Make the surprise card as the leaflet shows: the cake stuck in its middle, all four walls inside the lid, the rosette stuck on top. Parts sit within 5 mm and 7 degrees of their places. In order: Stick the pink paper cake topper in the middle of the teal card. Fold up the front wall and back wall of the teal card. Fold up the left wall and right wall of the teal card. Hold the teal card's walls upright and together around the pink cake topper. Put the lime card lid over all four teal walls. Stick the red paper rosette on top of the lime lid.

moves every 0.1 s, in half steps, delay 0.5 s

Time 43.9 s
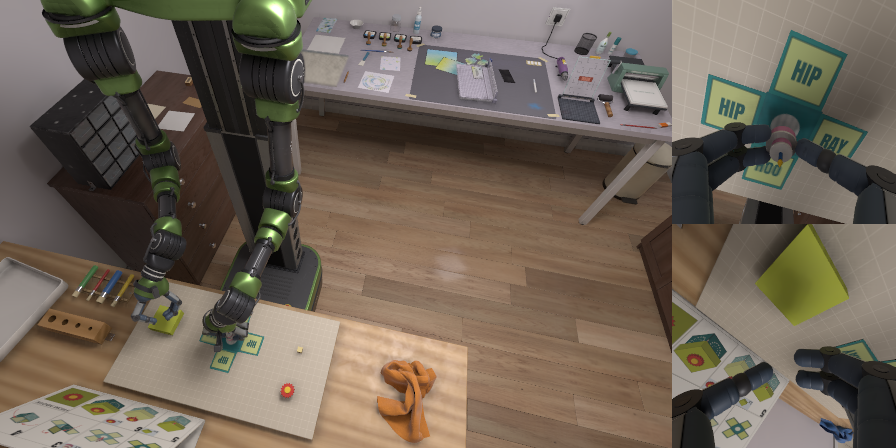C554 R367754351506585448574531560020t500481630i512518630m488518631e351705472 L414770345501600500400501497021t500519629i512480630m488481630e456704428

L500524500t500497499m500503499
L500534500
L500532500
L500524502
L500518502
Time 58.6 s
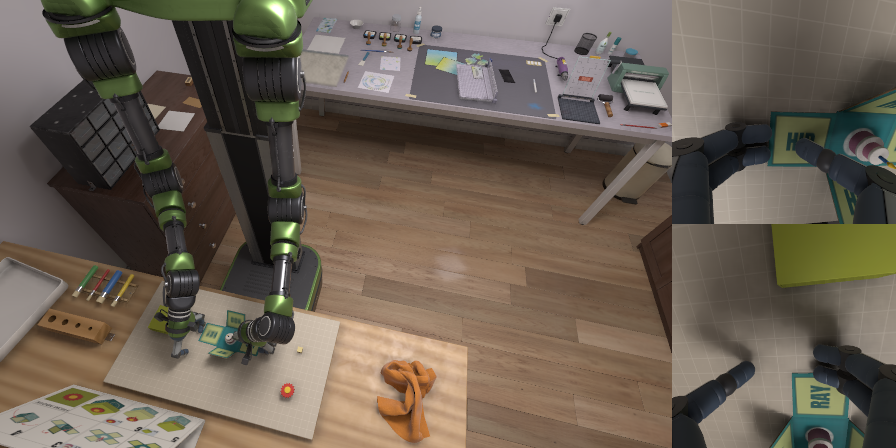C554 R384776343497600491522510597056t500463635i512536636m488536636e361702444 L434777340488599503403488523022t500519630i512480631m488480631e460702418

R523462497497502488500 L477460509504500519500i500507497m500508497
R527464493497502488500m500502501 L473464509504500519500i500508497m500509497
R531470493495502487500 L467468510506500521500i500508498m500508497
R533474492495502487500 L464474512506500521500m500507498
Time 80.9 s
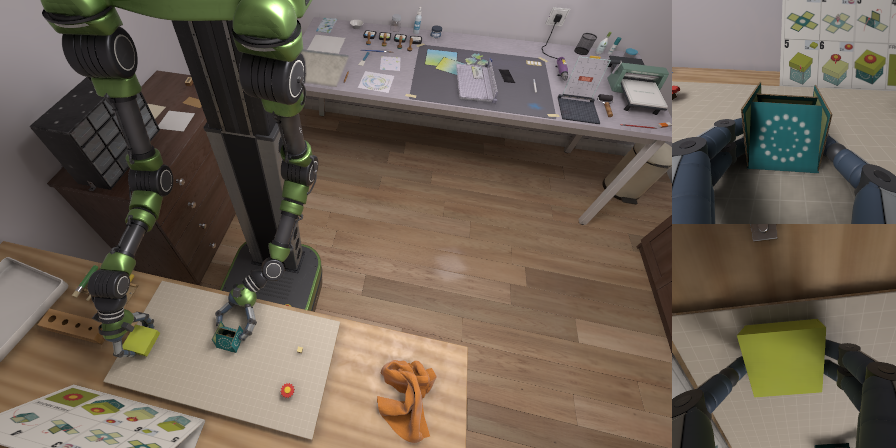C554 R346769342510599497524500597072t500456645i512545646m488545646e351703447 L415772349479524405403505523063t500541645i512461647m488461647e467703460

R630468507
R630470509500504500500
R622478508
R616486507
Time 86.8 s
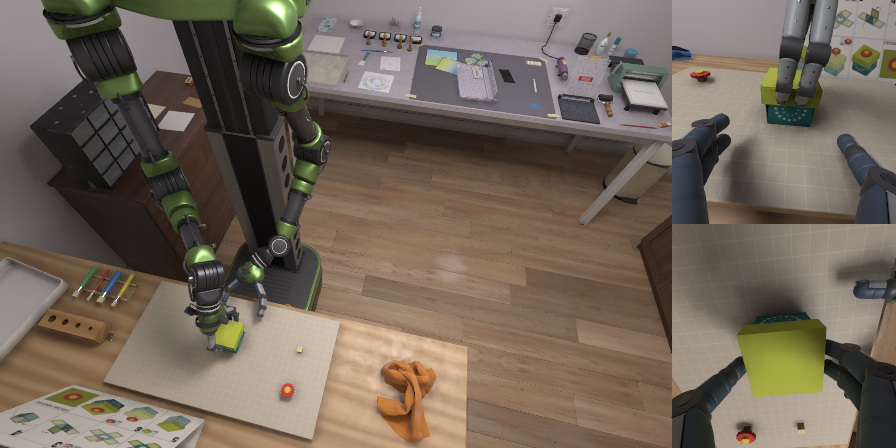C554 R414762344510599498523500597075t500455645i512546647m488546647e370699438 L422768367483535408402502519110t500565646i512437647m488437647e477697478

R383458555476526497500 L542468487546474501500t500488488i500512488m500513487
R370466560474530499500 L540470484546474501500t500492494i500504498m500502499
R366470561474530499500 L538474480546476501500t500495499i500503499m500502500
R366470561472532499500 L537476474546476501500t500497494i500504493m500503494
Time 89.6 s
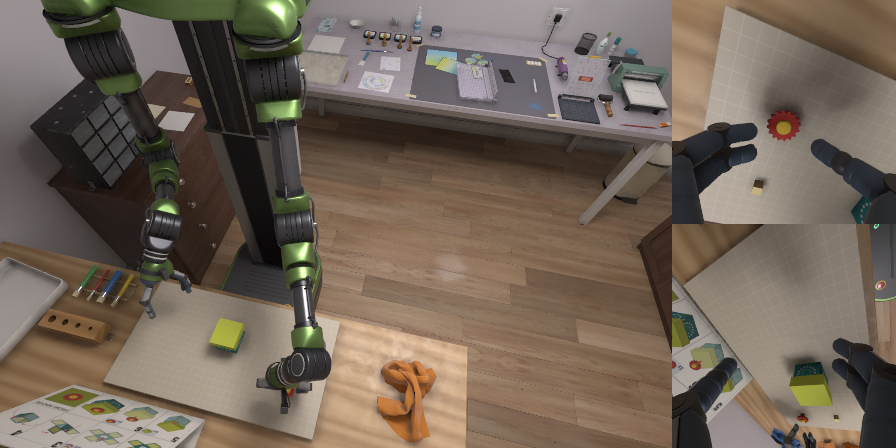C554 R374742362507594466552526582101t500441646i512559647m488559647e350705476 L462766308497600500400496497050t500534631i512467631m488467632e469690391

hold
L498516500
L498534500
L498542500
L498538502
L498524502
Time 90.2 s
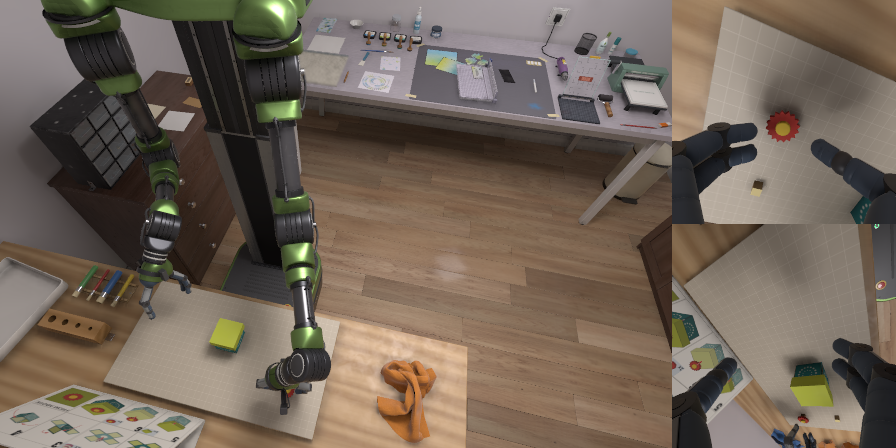C554 R374742361507594466552526582101t500441646i512559647m488559647e350705475 L462766307497600500400496497050t500534631i512467631m488467631e469689391

hold
hold
hold
hold
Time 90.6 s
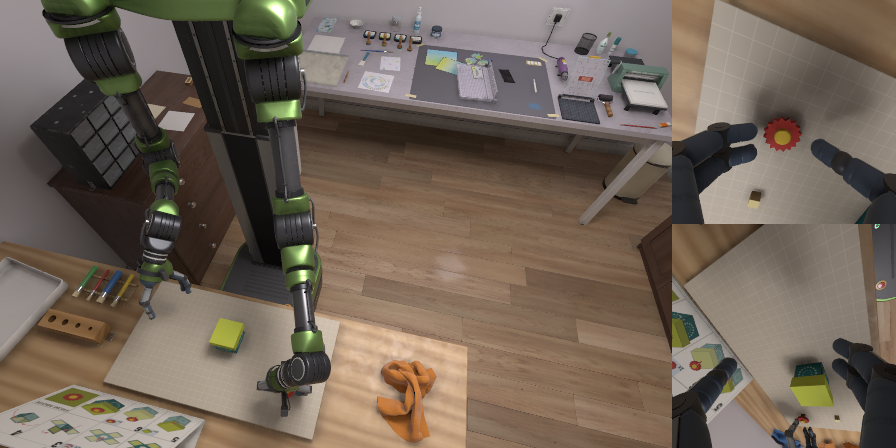C554 R374742361507594466552526582101t500441646i512559647m488559647e350705475 L462771307496600500400496497050t500534631i512467631m488467631e469688389

hold
Lt500496499i500504499m500504499
Lt500495499i500505499m500505499
hold
Lt500495500i500505500m500505500
Lt500495500i500505500m500505500
Lt500494500i500505500m500505500
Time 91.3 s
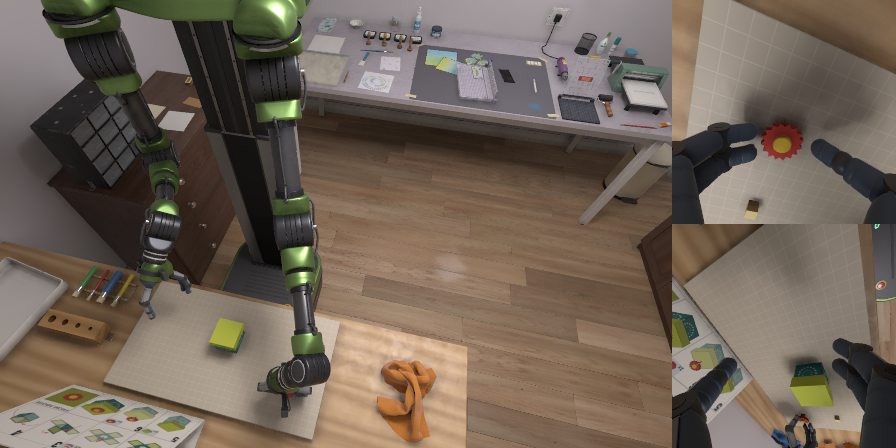C554 R374742361507594466552526582101t500441646i512559647m488559647e350705475 L462773307496600500400496497049t500534631i512467631m488468631e469687388

Lt500494500i500505500m500505500
Lt500494500i500505500m500505500
Lt500494500i500505500m500500499
Lt500494500i500499500
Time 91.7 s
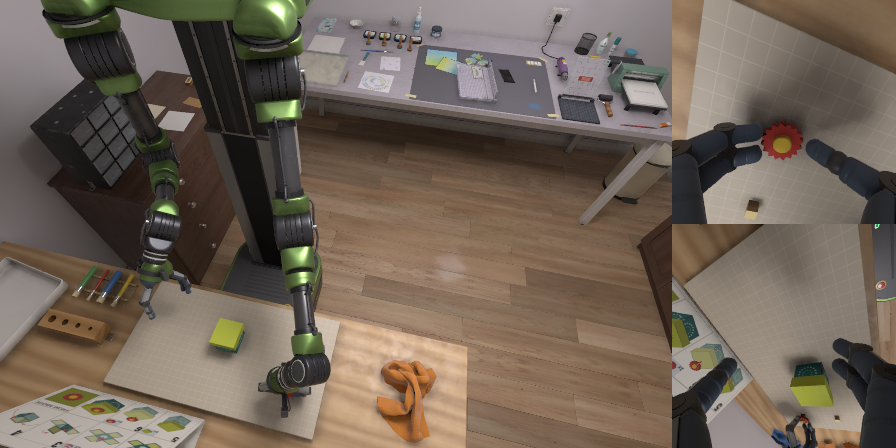C554 R374742361507594466552526582101t500441646i512559647m488559647e350705475 L462773307497600500400496497038t500528630i512473631m488473631e469687388

Lt500494499i500499499m500499499
Lt500499499i500502499m500501500
Lt500498498i500505498m500504499
Lt500497498i500507498m500506499
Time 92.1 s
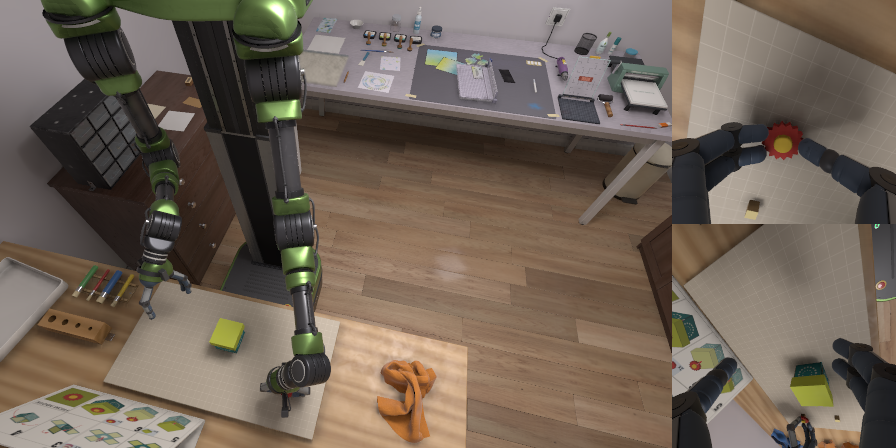C554 R374742361507594466552526582101t500441646i512559647m488559647e350705475 L462773307497600500400497497028t500522630i512477631m488477631e469687388

Lt500496498
hold
Lm500504499
hold
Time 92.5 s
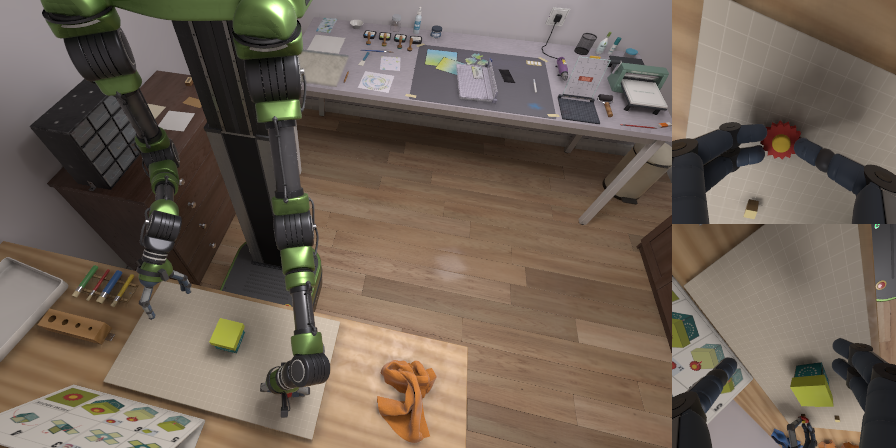C554 R374742361507594466552526582101t500441646i512559647m488559647e350705475 L462773307496600500400496497025t500518630i512476631m488475631e469687388

hold
L498478504
L498458504
L487438511500500500500
L473432521
L447440544502502502500
L423448562
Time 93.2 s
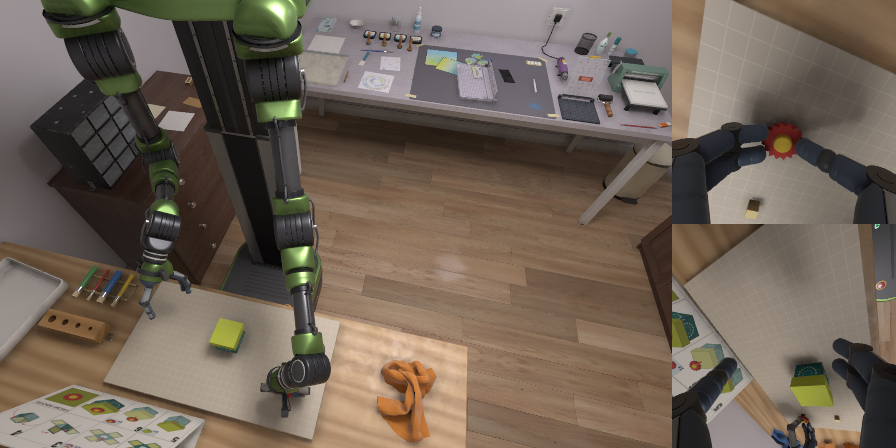C554 R374742361507594466552526582101t500441646i512559647m488559647e350705475 L462773307497600500400497497025t500519630i512477631m488476631e469687388

L405456576502502504500
L398460581
L396462583500500504500
L396468583500500504500
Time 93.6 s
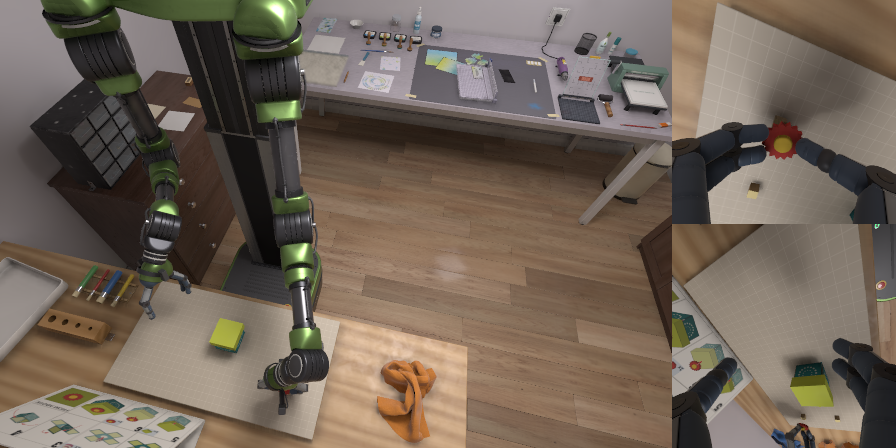C554 R374742361507594466552526582101t500441646i512559647m488559647e350705475 L460766308496600500400496497025t500519630i512478631m488477631e468690392

L403476577
L409486572
L414494569
L418502565
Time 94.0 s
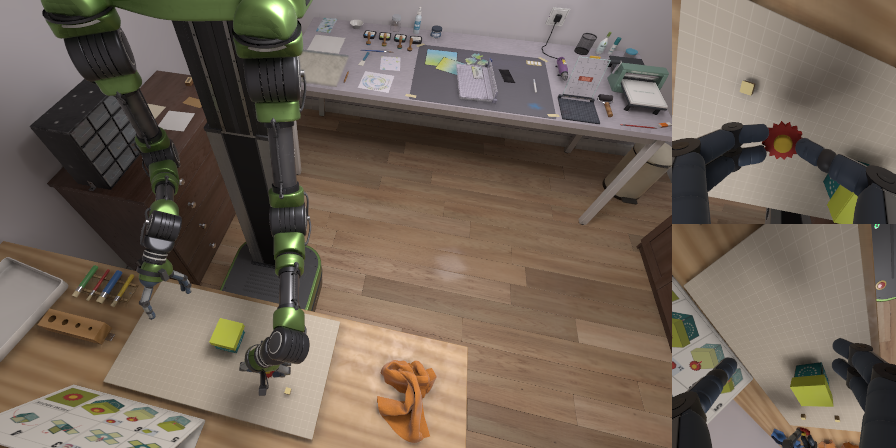C554 R374742361507594466552526582101t500441646i512559647m488559647e350705475 L447758318495600500400495498025t500519630i512478631m488477631e463697405

L418506565
L424506562
L444504546
hold
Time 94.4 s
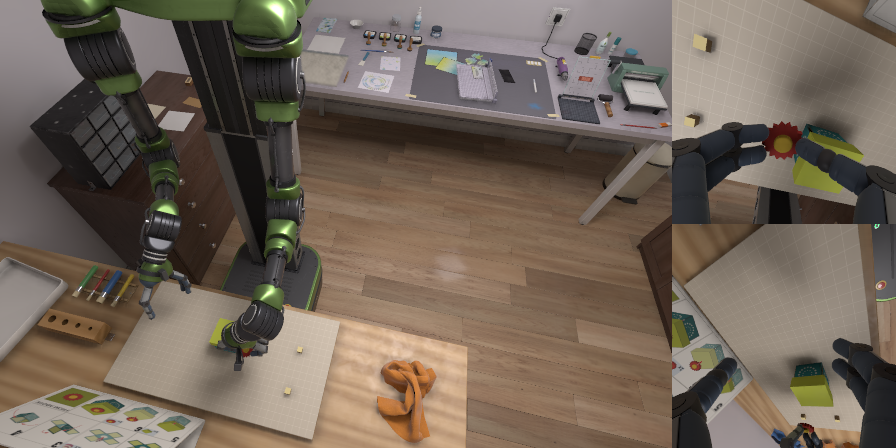C554 R374742361507594466552526582101t500441646i512559647m488559647e350705475 L431754331494600500400494498025t500519630i512478631m488477631e459702417

hold
hold
hold
hold
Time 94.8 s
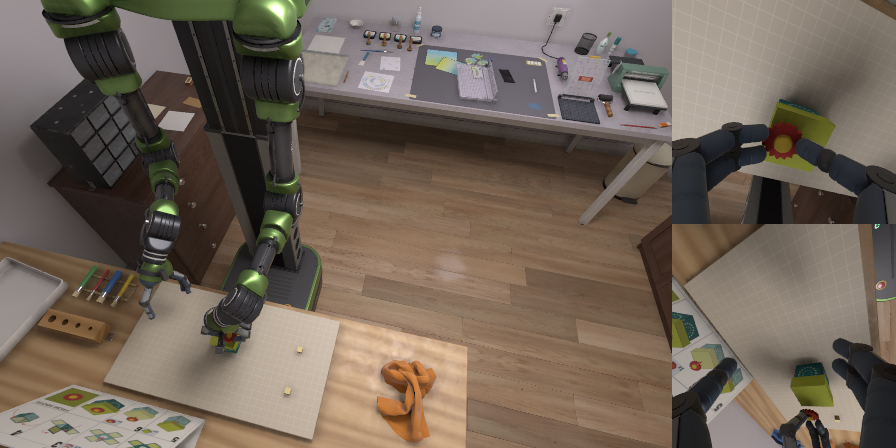C554 R374742361507594466552526582101t500441646i512559647m488559647e350705475 L418754341494600500400494498025t500519630i512478631m488477631e457704426

Lt500496498i500504499
Li500503499m500503499
L502498502
hold
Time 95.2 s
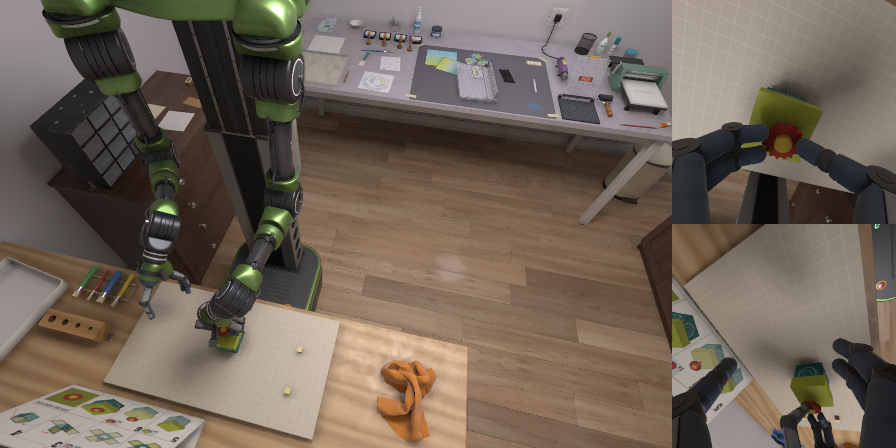C554 R374742361507594466552526582101t500441646i512559647m488559647e350705475 L414755344493600500400493498025t500519630i512478631m488477631e457704428

hold
L502512504
L502522504
L500528504
L500522502
L500516502
L500510502
L500510502
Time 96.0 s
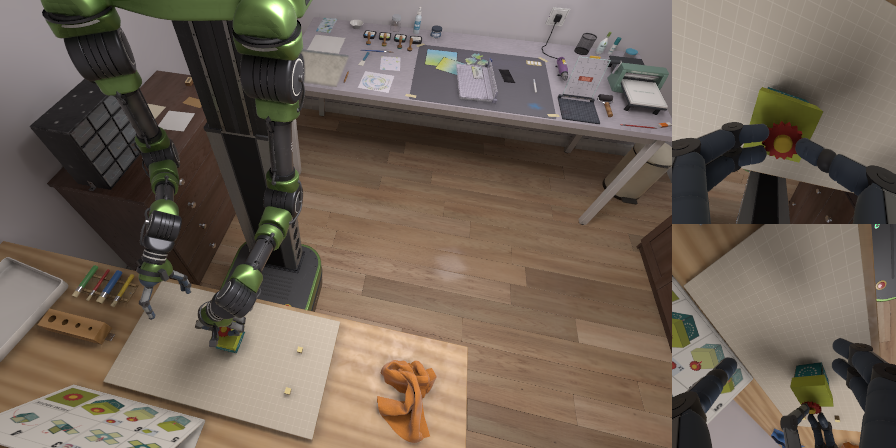C554 R374742361507594466552526582101t500441646i512559647m488559647e350705475 L414755344493600500400493498025t500520630i512478631m488477631e457704428

L500508502
hold
hold
Lm500504498
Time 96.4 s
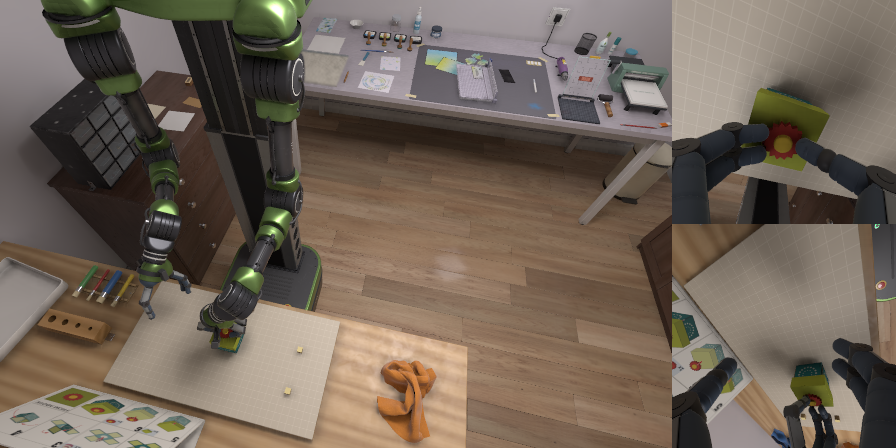C554 R374742361507594466552526582101t500441646i512559647m488559647e350705475 L415759344493600500400493498025t500520630i512478631m488477631e457704428

Lt500495498i500504499
hold
hold
L502496502500498500500
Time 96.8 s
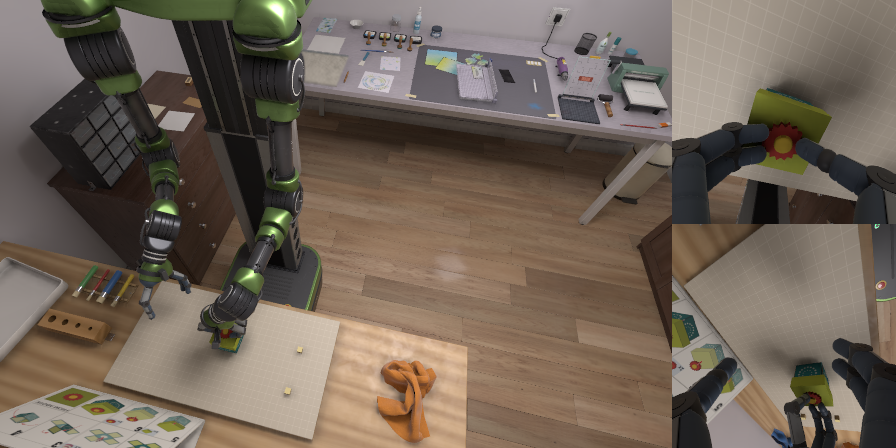C554 R374742361507594466552526582101t500441646i512559647m488559647e350705475 L414760344493600500400493498025t500520630i512478631m488477631e457704428

L502488502
hold
L500488502t500496498i500503499m500503499
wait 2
L500498502
hold
L500502502
